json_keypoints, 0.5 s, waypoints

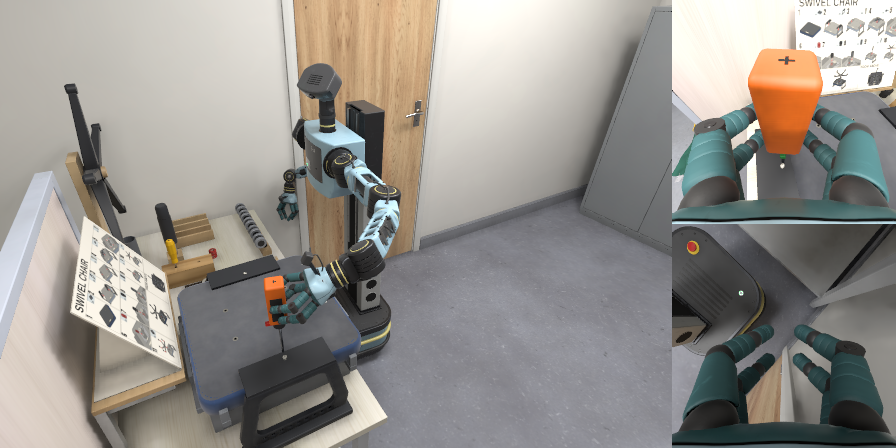R 164 -339 618, 22 21 -95, 70 -72 1, 20, tips 19 -18 131, 19 18 131, -19 18 131, -19 -18 131. L 453 734 1042, 91 -12 -40, -13 -99 1, 35, tips 18 27 130, 19 -25 130, -19 -26 130, -19 26 131. Base. Camera 558 1362 1635, -31 -79 -52, -93 38 -2
{"right": {"points": [137.1, -364.0, 732.1, 149.8, -324.5, 617.7, 177.8, -353.2, 617.9], "thumb": [18.7, -17.8, 130.7], "index": [18.6, 18.5, 130.7], "middle": [-18.6, 18.0, 131.2], "ring": [-18.6, -18.5, 131.3]}, "left": {"points": [343.9, 748.4, 1089.4, 449.6, 706.9, 1041.9, 456.5, 761.4, 1041.6], "thumb": [18.2, 26.7, 130.2], "index": [18.6, -24.5, 130.0], "middle": [-18.6, -25.6, 130.1], "ring": [-18.6, 25.7, 130.6]}, "base": [0.0, 0.0, 0.000]}

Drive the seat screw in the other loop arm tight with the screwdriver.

{"right": {"points": [136.9, -364.1, 732.0, 149.7, -324.5, 617.7, 177.7, -353.3, 617.9], "index": [18.6, 18.7, 130.7], "middle": [-18.6, 18.4, 131.3], "ring": [-18.6, -17.7, 131.4]}, "left": {"points": [341.3, 749.4, 1082.0, 447.9, 715.2, 1034.5, 453.0, 755.0, 1034.2], "thumb": [18.6, -1.6, 119.0], "index": [19.6, 14.4, 109.0], "middle": [-17.6, 14.5, 109.1], "ring": [-17.6, -14.2, 109.7]}, "base": [0.0, -0.2, 0.000]}
